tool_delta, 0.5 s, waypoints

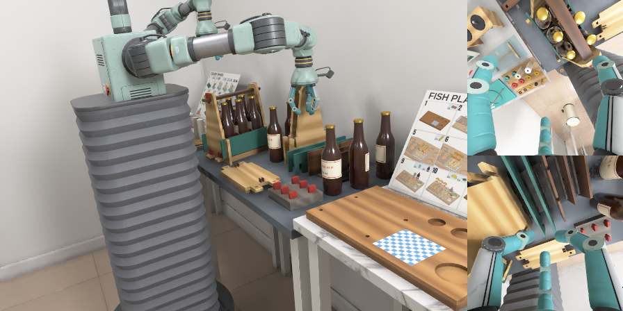R 220 303 1331, -1 100 0, -46 -1 -89, 35, tips 0 -26 146, 22 12 146, -22 13 146. L -116 110 1714, 0 100 0, 43 0 -90, 142, tips 0 82 147, 71 -41 147, -71 -41 147. Base. Camera 538, -4 31 95, 99 11 0

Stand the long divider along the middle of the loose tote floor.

R554483570501500428501t500499500i500500500m500500500 L500500500 B500500500
